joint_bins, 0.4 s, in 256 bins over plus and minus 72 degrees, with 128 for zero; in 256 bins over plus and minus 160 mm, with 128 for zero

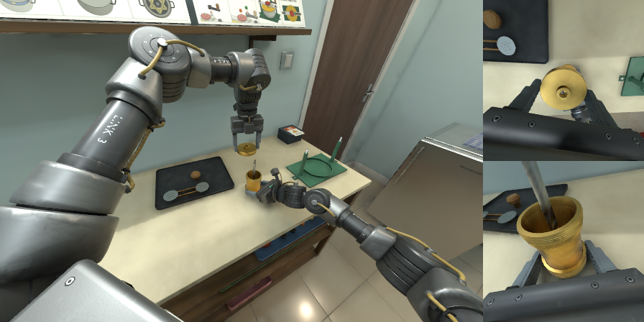R joints 61 4 -75 72 -27 -11 -120, 616 179 17, 33 83 -45, 93 -37 0, 73. L joints 121 13 -129 65 -75 41 -7, 634 226 212, -1 -2 -100, 57 -82 1, 77. Torso joints 683. Base. Camera 130 34 553, 73 31 -61, 39 -92 0

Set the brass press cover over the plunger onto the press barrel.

128 128 128 128 128 128 128 144 127 126 133 139 132 121 155 155 129 128 128 128
